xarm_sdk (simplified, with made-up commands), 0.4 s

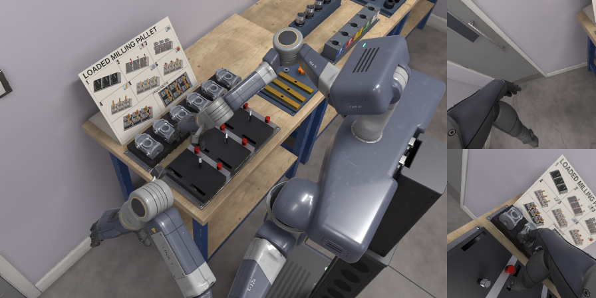R 538 0 82, -4 -4 -100, 100 7 -4, 79, tips 15 0 124, 24 94 126, 6 94 125, -10 40 66, -21 39 59. L 403 439 271, -13 7 -99, -93 -35 10, 96, tips 15 12 123, 21 -106 124, 4 -106 125, -13 -107 122, -28 -104 102. Base. Camera -4 662 1215, 31 -50 -81, -83 -56 3
right.set_servo_cartesian([538.3, -0.3, 81.7, -177.5, 2.4, 94.0])
right.set_gripper_position(702)
right.move_thumb(15.2, -0.1, 124.2)
right.move_index(23.8, 94.3, 125.5)
right.move_middle(6.1, 94.0, 125.1)
right.move_ring(-10.0, 40.1, 66.0)
right.move_little(-21.1, 39.2, 59.3)
left.set_servo_cartesian([402.7, 439.1, 270.9, 174.0, 6.2, -70.3])
left.set_gripper_position(850)
left.move_thumb(15.1, 12.0, 123.1)
left.move_index(21.1, -105.7, 124.2)
left.move_middle(4.0, -106.2, 125.3)
left.move_ring(-12.5, -106.9, 121.5)
left.move_little(-28.1, -104.4, 102.2)
base.move(0.0, 0.0, 0.0)

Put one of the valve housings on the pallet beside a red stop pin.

right.set_servo_cartesian([567.7, 14.8, 97.3, -177.9, 6.0, 110.9])
right.set_gripper_position(642)
right.move_thumb(15.2, 2.4, 123.7)
right.move_index(23.8, 91.3, 125.6)
right.move_middle(6.1, 90.9, 125.1)
right.move_ring(-10.0, 40.4, 66.5)
right.move_little(-20.7, 39.2, 59.0)
left.set_servo_cartesian([402.9, 439.1, 271.2, 174.0, 6.3, -70.3])
base.move(0.1, 0.1, 0.0)
